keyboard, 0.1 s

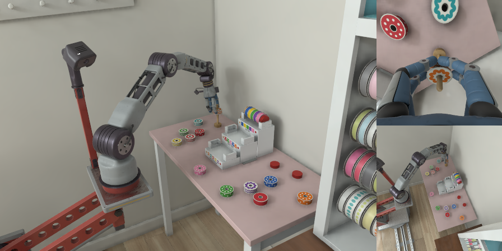R 103 750 1736, 17 98 -4, 23 0 97, 0, tips 19 -11 141, 18 5 139, -18 33 146, -18 -33 146. Base. Camera 856, -3 44 90, 100 6 0

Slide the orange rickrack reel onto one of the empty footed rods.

> f16
